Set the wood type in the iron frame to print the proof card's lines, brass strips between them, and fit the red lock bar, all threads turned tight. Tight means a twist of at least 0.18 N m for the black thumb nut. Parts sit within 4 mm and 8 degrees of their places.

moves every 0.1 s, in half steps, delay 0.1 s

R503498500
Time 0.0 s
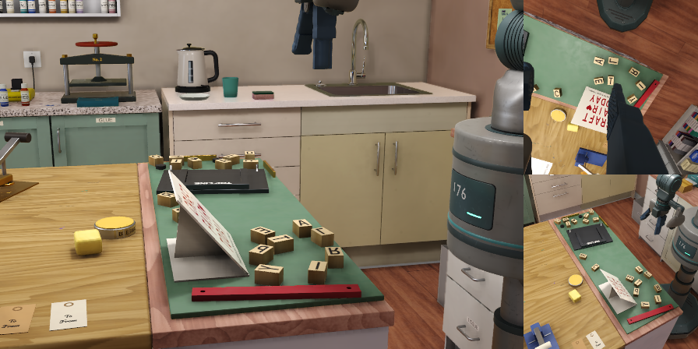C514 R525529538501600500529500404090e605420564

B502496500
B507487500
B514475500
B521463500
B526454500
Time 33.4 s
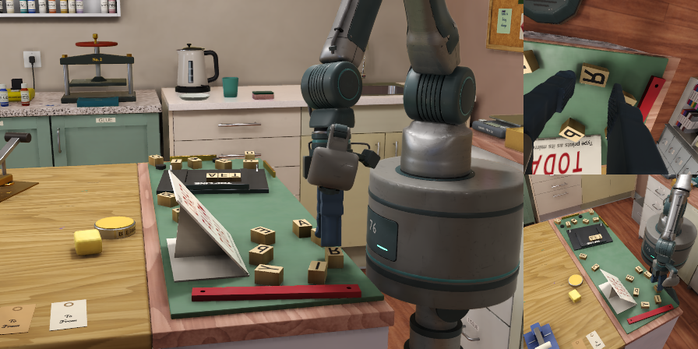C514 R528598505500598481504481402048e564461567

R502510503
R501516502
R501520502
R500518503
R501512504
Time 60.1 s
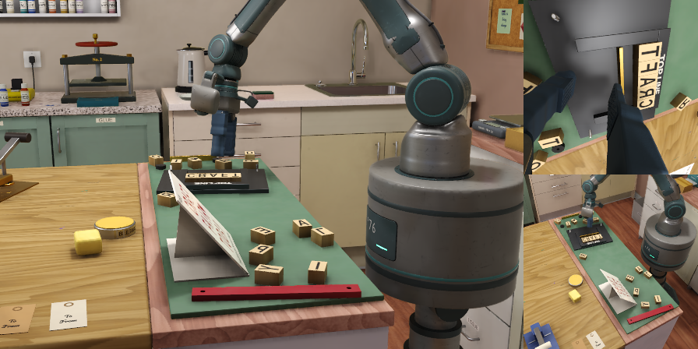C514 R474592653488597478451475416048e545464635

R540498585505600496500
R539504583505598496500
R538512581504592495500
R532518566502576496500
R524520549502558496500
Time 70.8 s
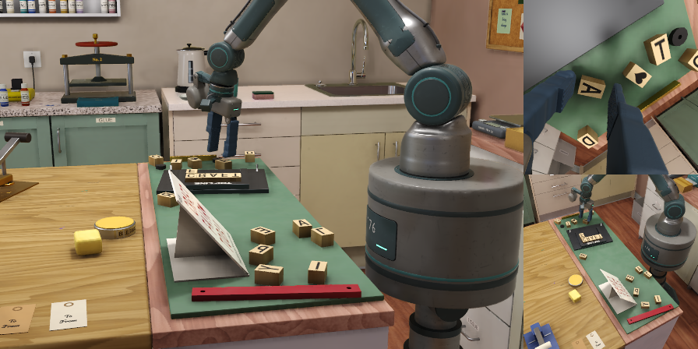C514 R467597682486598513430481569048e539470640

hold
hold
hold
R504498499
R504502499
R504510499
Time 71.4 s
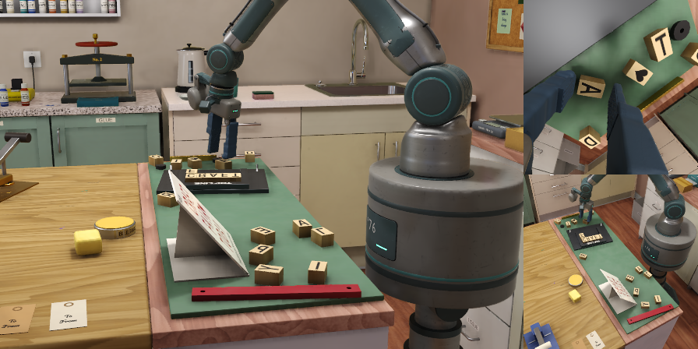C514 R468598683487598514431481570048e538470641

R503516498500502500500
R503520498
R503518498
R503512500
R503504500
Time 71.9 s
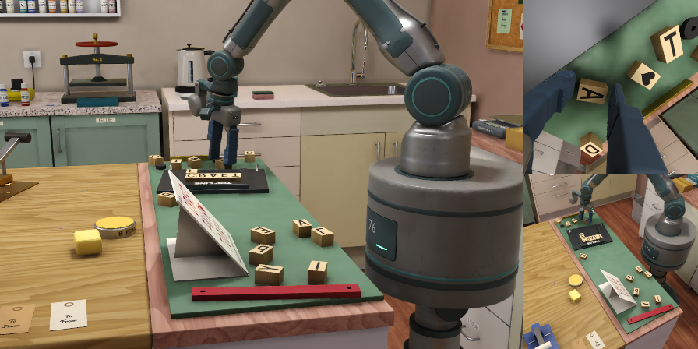C514 R468603683487598514432481571048e536472642

R502500499
hold
R503498498501500502486
hold
hold
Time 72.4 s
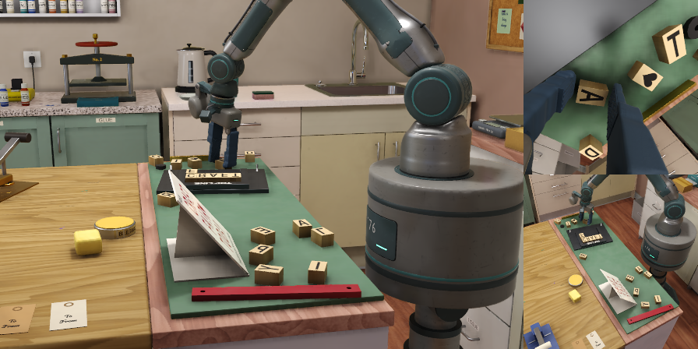C514 R468603683487598514432481571048e536472642

hold
hold
hold
R502496499500500500494
hold
hold
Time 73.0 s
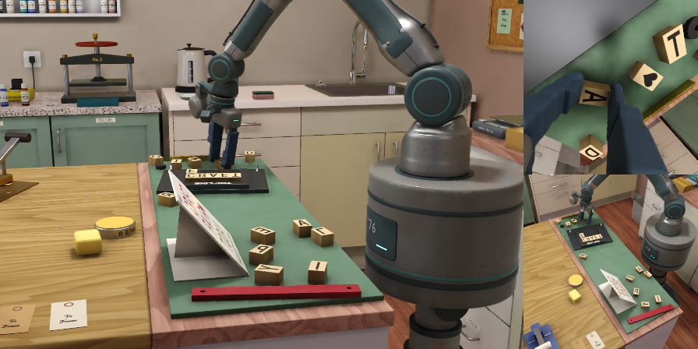C514 R468603683487598514432481571038e536472642

hold
R502488499
R503476498
R503454498500496500500
R502436493500492500500
R501434482500474500500
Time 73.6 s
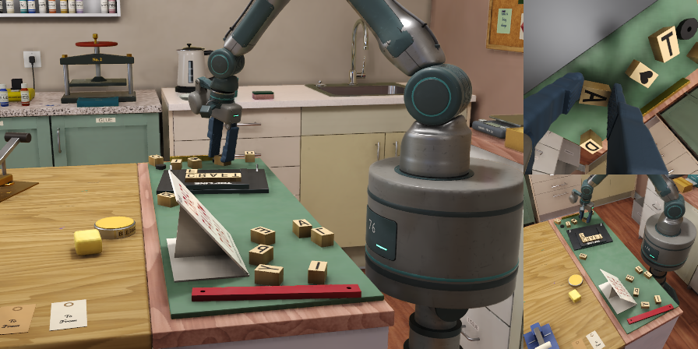C514 R468597682486598514430481569038e540468640

R502444469500452500500
R501466452500428500500
R502484439500410500500
R500496433500398500500
R502496432499394498500
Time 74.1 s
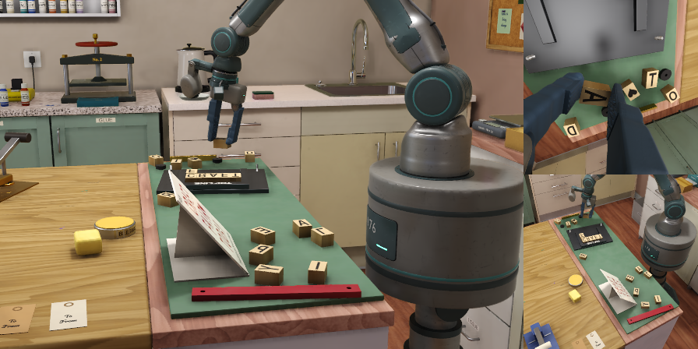C514 R468587671481598504404481518038e546463635

R500498430499394498500
R500498430498392501500
R500498430498392501500
R502498432499392498500
R502504432499394498500
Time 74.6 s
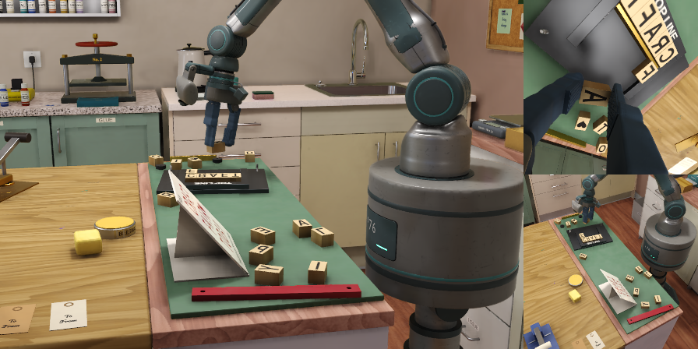C514 R467587653486598487432481429038e543464632

R501510434500400500500
R501518444500416500500
R503522458500436500500
R503516473498460501500
R503508488498482501500
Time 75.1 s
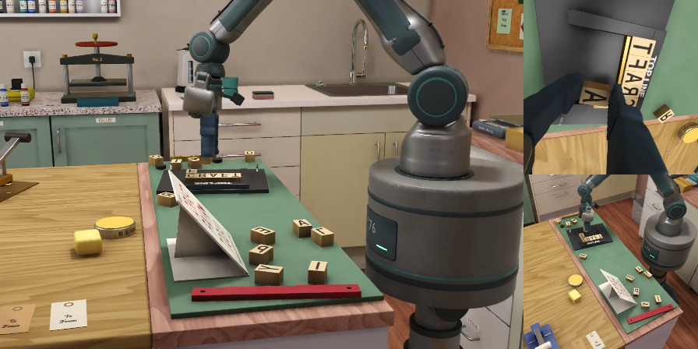C514 R467592639500598481500481402038e537467628

R502500496500494500500
hold
hold
R504498499
hold
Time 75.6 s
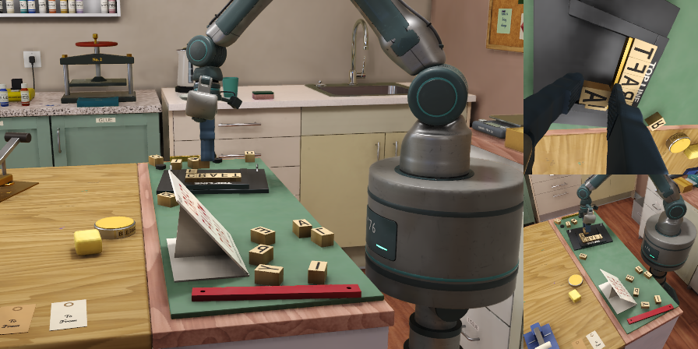C514 R467593638501598481505481402038e536468628

R504502499
R503508498
R502518499
R502524499
R499526498
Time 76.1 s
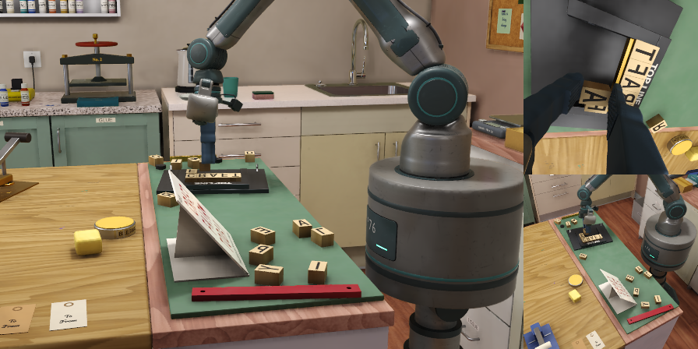C514 R467596638501598481505481402038e534469629

R496522498
R494512499
R494502499
hold
R502498499500500500510
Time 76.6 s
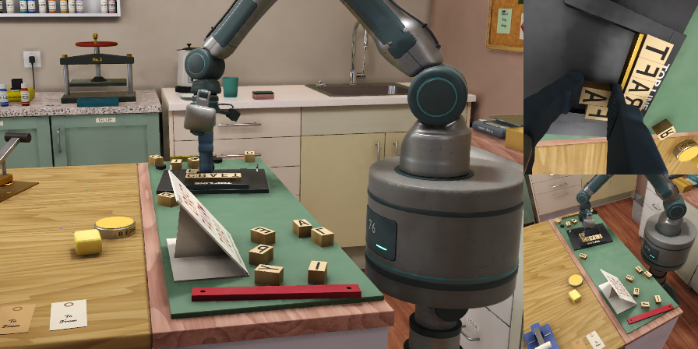C514 R466600638501598481505481402038e532472630

R502498499501500502506
hold
hold
hold
hold
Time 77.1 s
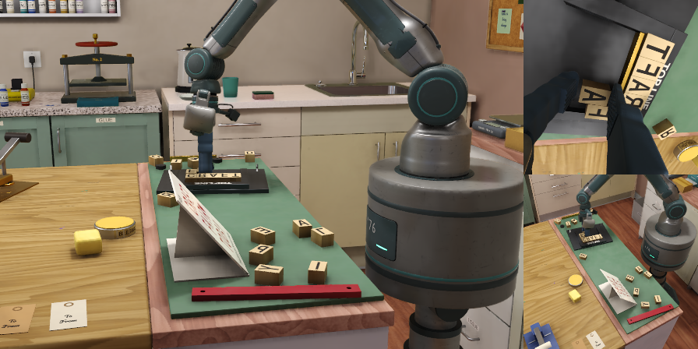C514 R465600638501598481505481402044e532472629

R502496499497500500500
R502492499487500500500
R500488497477500499500
R499486496477500499500
R501488492484500499500
R501492482493500500500
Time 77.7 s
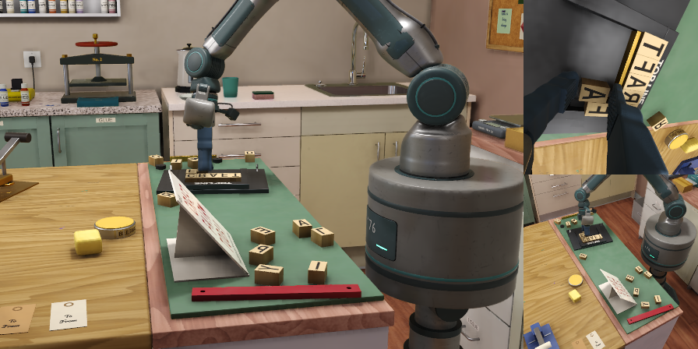C514 R465599637502595468505468405044e531474634

R504496475
R503498478
R502498486
hold
hold
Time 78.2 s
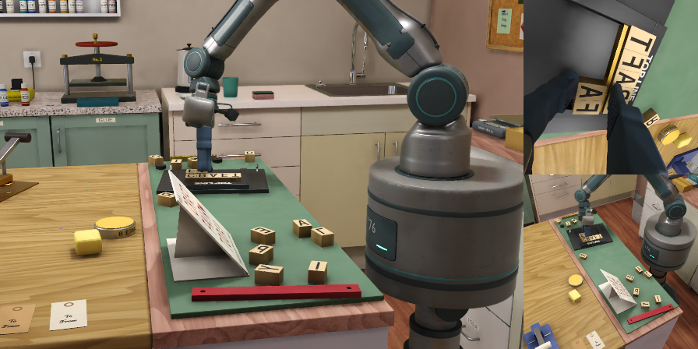C514 R465598633501594466505466406045e531473632

R502498499
R504496502
R504490502
R504482499
R504472492500496500500
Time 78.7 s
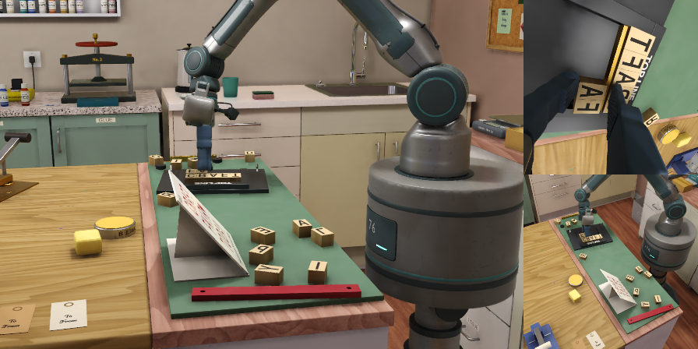C514 R465597634501594466505466406044e532472632

R508466481500488500504
R519474456502474499500
R533486431503458500500
R541494405504442502500
R548496390504430502500
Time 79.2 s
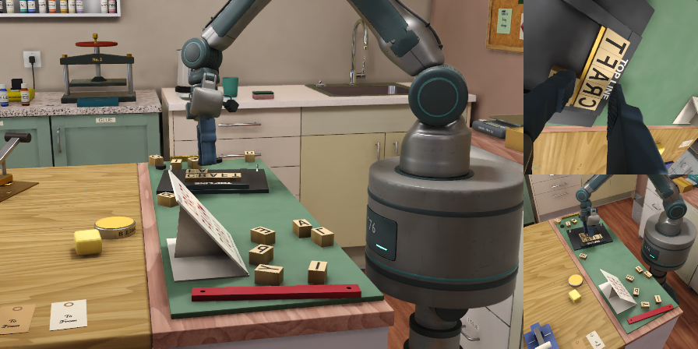C514 R471592620511595470533468411048e535468623

R551498380503426500500
R552498379503426500500
R553498381501426502500
R553498381502426503500
R553496381502426503500
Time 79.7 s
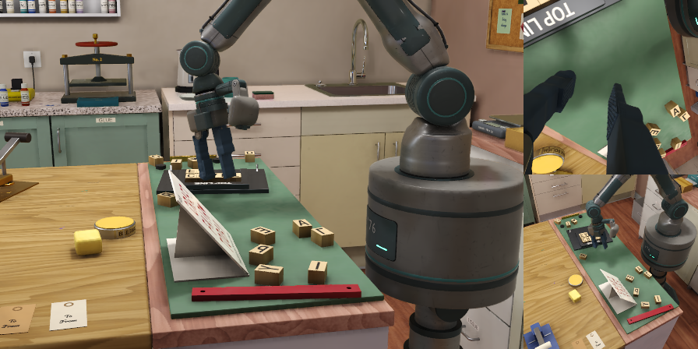C514 R484592588525596486583472452048e538464604

R552496379500426503500
R552498379500426503500
R551498380500426503500
R551498380498426504500
R552498382497426502500
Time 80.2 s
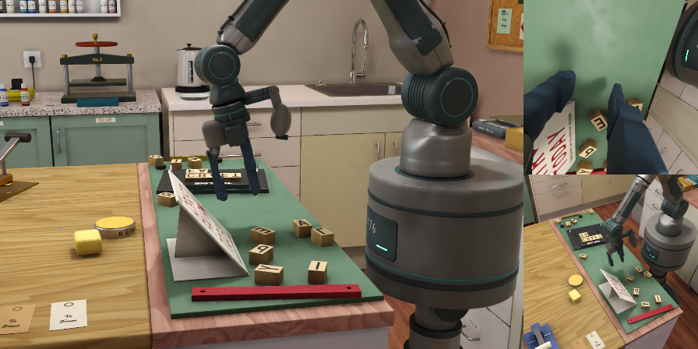C514 R498592556525597505595475517048e544464584

R552498382497426502500
R552498382497426502500
R552498382495426504500
R550498383495426504500
R550504386496428501500
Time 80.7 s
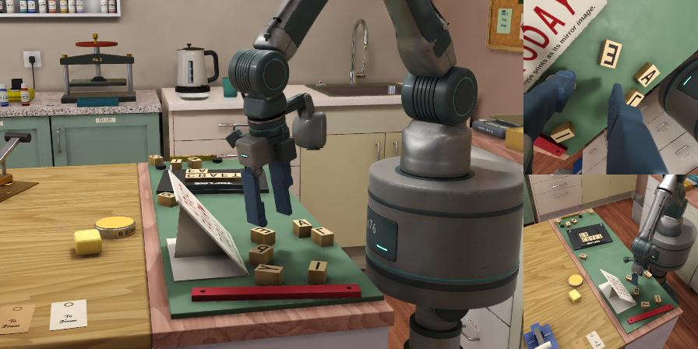C514 R511592524513598517562478575048e553467565

R549512391496432501500
R539518409496444501500
R530522433496458501500
R517516462496474501500
R506508485496488501500
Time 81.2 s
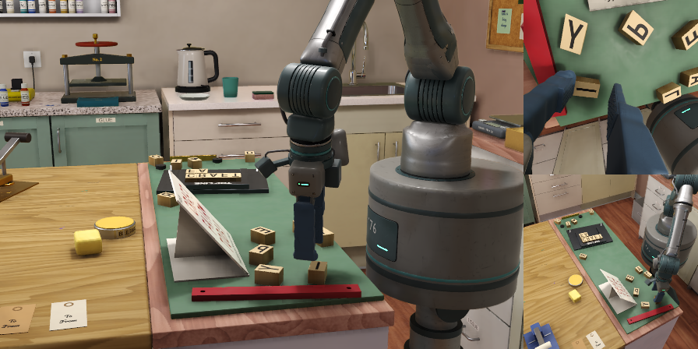C514 R521597502504598520521480596048e558473551

R502502499
hold
hold
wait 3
R499496506
hold
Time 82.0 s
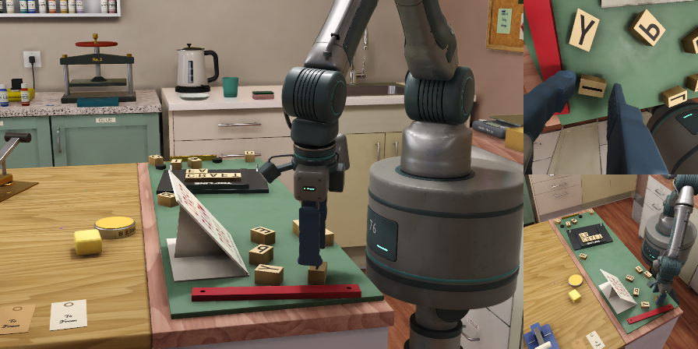C514 R521597501504598519520481596048e558473551

hold
hold
R502500503
R502504503
R501510502500502500500
R501516502
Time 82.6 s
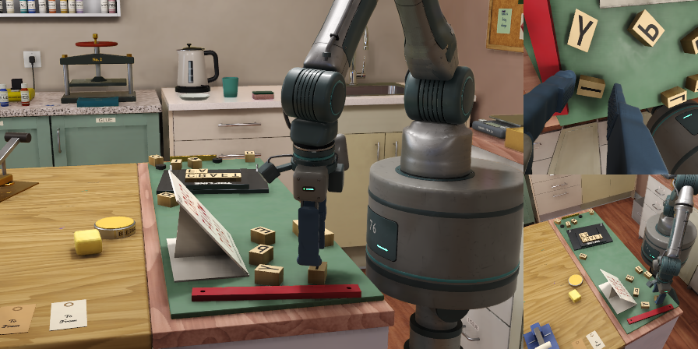C514 R521598502504598519520481596048e558473551

R501520502
R502518503
R501512502
R501506502
hold
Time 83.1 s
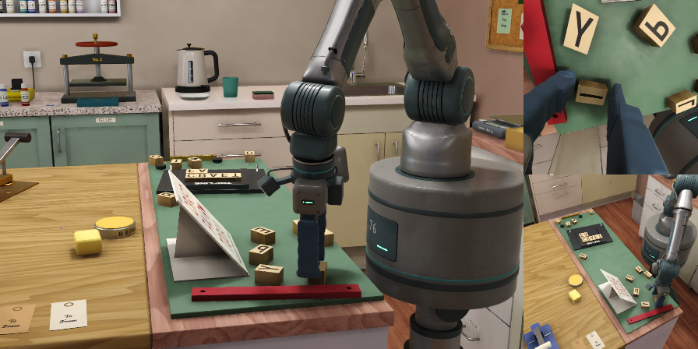C514 R521603502504598519521481596048e557475549

hold
R502496503500500500486
hold
hold
hold
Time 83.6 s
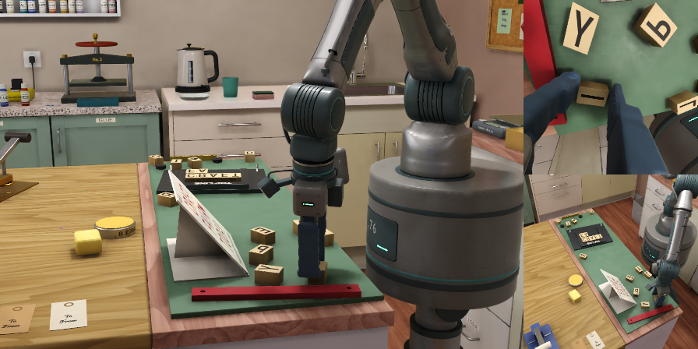C514 R521603502504598519521481596038e557475549

hold
hold
R501488502500500500494
R501476502
R499454506500502500500
R498436514500506500500
